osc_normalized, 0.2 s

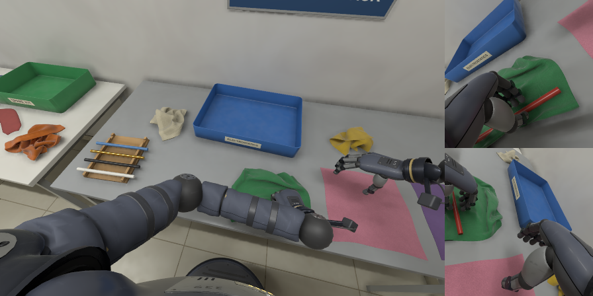R 458 -343 133, 5 7 -100, 60 80 8, 80, tips 15 0 124, 21 94 125, 4 94 125, -12 95 121, -28 95 107. L 373 -165 28, 5 1 -100, -99 -16 -5, 17, tips 15 -31 124, 21 -63 125, 4 -63 125, -13 -63 122, -28 -65 109. Base. Head 10 52. Camera 124 13 642, 60 11 -79, 17 -98 0

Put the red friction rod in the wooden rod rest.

[0.000, 0.000, 0.000, 0.000, 0.000, 0.000, -0.67, 0.000, 0.000, 0.000, 0.000, 0.000, 0.000, 0.000, 0.000, 0.000, 0.000, 0.000, 0.000, 0.000, 0.000, 0.000, 0.006, -0.003, -0.032, 0.000, 0.000, 0.000, 0.66, 0.000, 0.000, 0.000, 0.000, 0.000, 0.000, 0.000, 0.000, 0.000, 0.000, 0.000, 0.000, 0.000, 0.000, 0.000, 0.000, 0.000, 0.000, 0.000, 0.000]
